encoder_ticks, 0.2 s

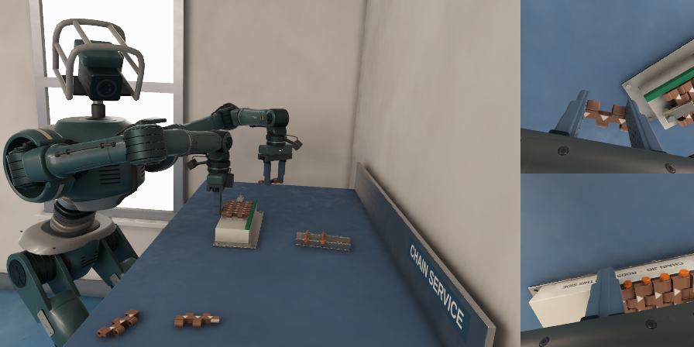R joints 105 -9 -95 85 -74 84 -109, 346 141 56, 0 0 -100, -38 93 0, 0. L joints 132 68 -121 102 -74 95 5, 422 372 113, 0 0 -100, -43 -90 0, 47. Torso joints 257. Base. Camera 968 -861 446, -42 88 -23, 89 45 5
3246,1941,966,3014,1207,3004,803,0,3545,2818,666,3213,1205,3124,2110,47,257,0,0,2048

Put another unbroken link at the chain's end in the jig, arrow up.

3243,1936,964,2995,1204,3006,790,0,3543,2817,666,3210,1205,3123,2108,37,257,0,0,2048
